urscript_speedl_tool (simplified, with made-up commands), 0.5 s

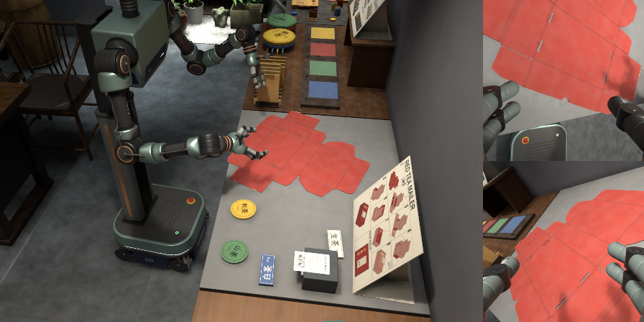R 55 1059 1296, 77 38 52, 35 43 -83, 89, tips 0 -54 146, 12 52 147, -12 52 147. L 70 1039 1678, 26 85 -47, -23 -42 -88, 90, tips 0 54 145, 12 -52 147, -12 -52 147. Base. Camera 2054, -1 67 75, 100 1 0

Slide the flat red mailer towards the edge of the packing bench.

right: speedl(in_tool([0.000, 0.004, 0.000, 0.00, 0.00, 0.00]), a=5)
right: rq_move(74)
right: set_thumb([0.000, 0.000, 0.000])
right: set_index([0.000, 0.000, 0.000])
right: set_middle([0.000, 0.000, 0.000])
left: speedl(in_tool([0.001, 0.003, 0.002, 0.00, 0.00, 0.00]), a=5)
left: rq_move(73)
left: set_thumb([0.000, 0.000, 0.000])
left: set_index([0.000, 0.000, 0.000])
left: set_middle([0.000, 0.000, 0.000])
set_base([-0.013, 0.018, 0.005])
